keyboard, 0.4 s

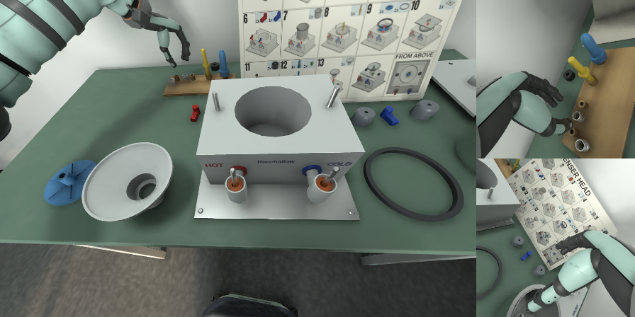R 350 66 166, 0 100 0, -29 0 96, 81, tips 13 -10 103, 18 89 104, 3 90 105. L -177 220 483, 0 100 -1, -54 -1 -84, 29, tips 12 -19 104, 20 -60 105, 5 -61 105. Base. Camera 285, -6 83 56, 100 7 0

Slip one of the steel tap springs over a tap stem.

L> f1 x1
